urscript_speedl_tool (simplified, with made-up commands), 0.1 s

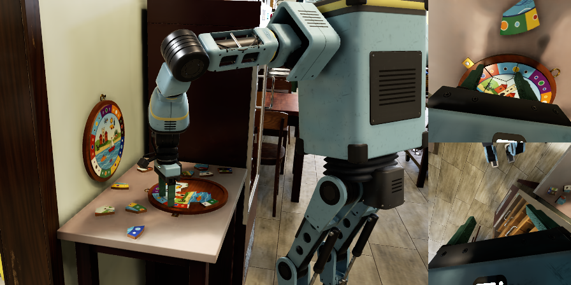R 369 239 1532, 0 100 0, -85 0 -53, 110. L -131 540 1129, -1 100 -1, -45 0 89, 68. Base. Camera 569, 1 30 95, 100 -4 0

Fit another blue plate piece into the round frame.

right: speedl(in_tool([0.000, 0.000, 0.000, 0.00, 0.00, 0.00]), a=5)
right: rq_move(0)
left: speedl(in_tool([-0.011, 0.010, -0.055, 0.00, 0.00, -0.09]), a=5)
left: rq_move(98)
set_base([0.000, 0.000, 0.00])
